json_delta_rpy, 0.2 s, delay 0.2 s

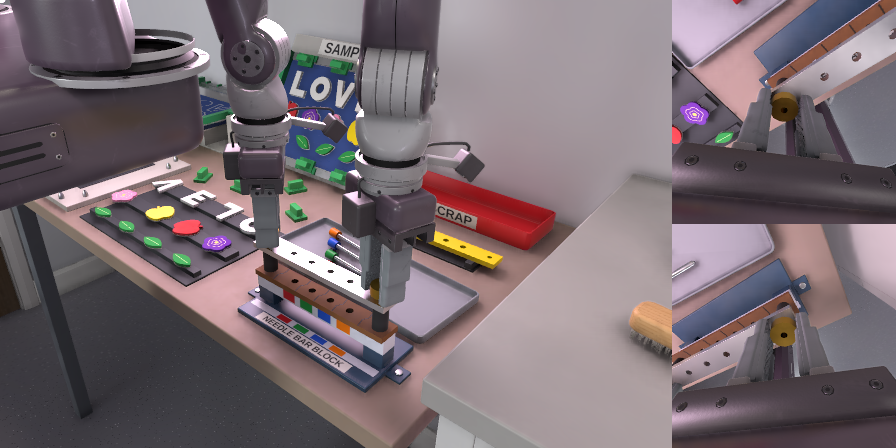R 253 -309 894, -1 1 -100, -32 -95 0, 26. L 252 -125 893, 0 -1 -100, -71 -70 1, 28. Base. Camera -152 -597 1239, 66 58 -48, 66 -75 1

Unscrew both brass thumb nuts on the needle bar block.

{"right": {"position": {"x": -0.6, "y": -0.2, "z": 0.1}, "rotation": {"roll": 0.2, "pitch": -0.5, "yaw": 7.5}, "grip": 0.00}, "left": {"position": {"x": 0.1, "y": -0.2, "z": 0.3}, "rotation": {"roll": 0.1, "pitch": 0.0, "yaw": 7.4}, "grip": 0.00}}
